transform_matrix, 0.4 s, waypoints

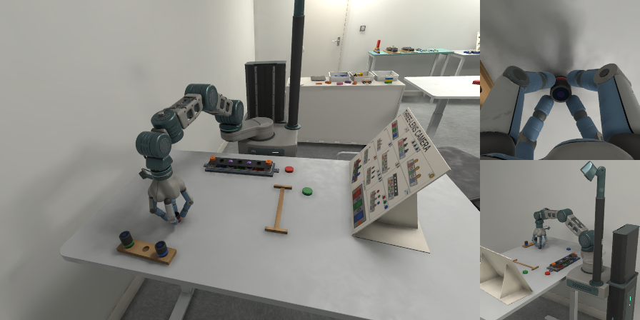R 680 -189 35, 1 0 -100, -48 88 0, 29, tips 0 -22 158, 26 0 158, 0 26 158, -26 0 158. Base. Camera 1165 189 568, -82 -23 -52, -23 97 -7
matrix: -0.879 -0.477 0.006 0.680 -0.477 0.879 0.000 -0.189 -0.005 -0.003 -1.000 0.035; gripper: 0.029; thumb: 0.000 -0.022 0.158; index: 0.026 0.000 0.158; middle: 0.000 0.026 0.158; ring: -0.026 0.000 0.158
base: 0.000 0.000 0.000

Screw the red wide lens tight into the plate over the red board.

matrix: -0.879 -0.477 0.006 0.680 -0.477 0.879 0.000 -0.189 -0.005 -0.002 -1.000 0.044; gripper: 0.009; thumb: 0.000 -0.008 0.150; index: 0.001 0.000 0.146; middle: 0.000 0.001 0.146; ring: 0.000 0.000 0.146
